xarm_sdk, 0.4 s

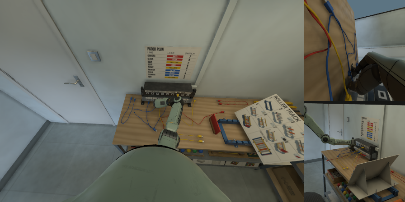R 739 -23 70, 67 21 -71, -26 97 4, 8, tips 20 37 149, 21 75 150, 8 53 87, -14 49 78. Base. Head 2 51. Camera 107 3 888, 63 3 -78, 4 -100 0
arm.set_servo_cartesian([739.2, -23.4, 69.6, 176.7, 44.7, -167.4])
arm.set_gripper_position(58)
arm.move_thumb(19.9, 37.2, 148.7)
arm.move_index(20.7, 75.5, 150.4)
arm.move_middle(7.7, 52.8, 87.3)
arm.move_ring(-13.6, 48.7, 78.4)
base.move(0.0, 0.0, 0.0)
head.move(2.4, 51.0)

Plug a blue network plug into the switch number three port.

arm.set_servo_cartesian([738.9, -23.5, 70.0, 176.7, 44.7, -167.4])
arm.set_gripper_position(0)
arm.move_thumb(19.5, 43.7, 148.7)
arm.move_index(22.0, 67.4, 150.5)
arm.move_middle(8.1, 52.6, 89.9)
arm.move_ring(-13.6, 48.8, 78.5)
